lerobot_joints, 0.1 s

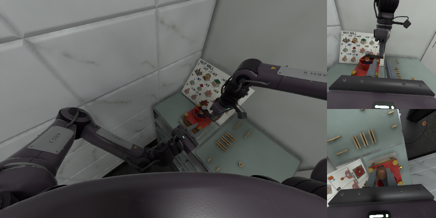R joints 110 61 -123 112 -73 3 -63, 431 -300 219, 0 0 -100, -36 93 0, 26. L joints 62 18 -126 116 53 -35 44, 350 -177 258, 56 -81 -17, -82 -57 0, 26. Torso joints 880. Base. Camera 128 -5 740, 57 -2 -82, -4 -100 0
{"right_j1.pos": 110.4, "right_j2.pos": 61.4, "right_j3.pos": -122.6, "right_j4.pos": 111.7, "right_j5.pos": -73.1, "right_j6.pos": 3.3, "right_j7.pos": -63.0, "right_grip.pos": 24, "left_j1.pos": 62.1, "left_j2.pos": 17.8, "left_j3.pos": -125.9, "left_j4.pos": 116.1, "left_j5.pos": 52.6, "left_j6.pos": -35.5, "left_j7.pos": 43.5, "left_grip.pos": 23, "t1.pos": 880.0, "forward.pos": 0.0, "left.pos": 0.0, "turn_left.pos": 0.0}

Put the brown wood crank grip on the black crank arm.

{"right_j1.pos": 109.2, "right_j2.pos": 61.1, "right_j3.pos": -122.9, "right_j4.pos": 111.1, "right_j5.pos": -72.0, "right_j6.pos": 2.6, "right_j7.pos": -63.3, "right_grip.pos": 0, "left_j1.pos": 62.3, "left_j2.pos": 17.8, "left_j3.pos": -125.8, "left_j4.pos": 116.0, "left_j5.pos": 52.4, "left_j6.pos": -35.4, "left_j7.pos": 43.9, "left_grip.pos": 23, "t1.pos": 879.9, "forward.pos": -0.1, "left.pos": 0.0, "turn_left.pos": 0.0}
